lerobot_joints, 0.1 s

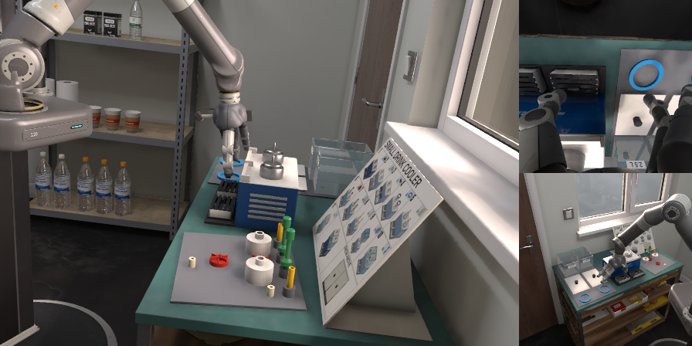R joints -63 35 -17 106 2 40 -83, 441 423 91, 12 7 -99, -39 92 1, 139, tips 0 -82 177, 30 124 157, 0 80 179, -30 122 159. Torso joints 729. Base. Camera 1107 -781 507, -41 86 -31, 88 46 11
{"j1.pos": -63.2, "j2.pos": 34.5, "j3.pos": -17.2, "j4.pos": 105.7, "j5.pos": 2.0, "j6.pos": 39.7, "j7.pos": -83.3, "grip.pos": 91, "thumb_x.pos": 0.0, "thumb_y.pos": -82.4, "thumb_z.pos": 176.6, "index_x.pos": 30.3, "index_y.pos": 124.2, "index_z.pos": 157.3, "middle_x.pos": 0.0, "middle_y.pos": 80.0, "middle_z.pos": 178.7, "ring_x.pos": -30.3, "ring_y.pos": 122.0, "ring_z.pos": 159.5, "t1.pos": 729.1, "forward.pos": 0.0, "left.pos": 0.0, "turn_left.pos": 0.0}

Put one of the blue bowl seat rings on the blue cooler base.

{"j1.pos": -63.7, "j2.pos": 35.7, "j3.pos": -16.7, "j4.pos": 103.1, "j5.pos": 1.3, "j6.pos": 43.1, "j7.pos": -83.0, "grip.pos": 81, "thumb_x.pos": 0.0, "thumb_y.pos": -74.4, "thumb_z.pos": 175.6, "index_x.pos": 30.3, "index_y.pos": 124.3, "index_z.pos": 157.2, "middle_x.pos": 0.0, "middle_y.pos": 70.0, "middle_z.pos": 177.7, "ring_x.pos": -30.3, "ring_y.pos": 125.5, "ring_z.pos": 156.1, "t1.pos": 729.1, "forward.pos": 0.0, "left.pos": 0.0, "turn_left.pos": 0.0}
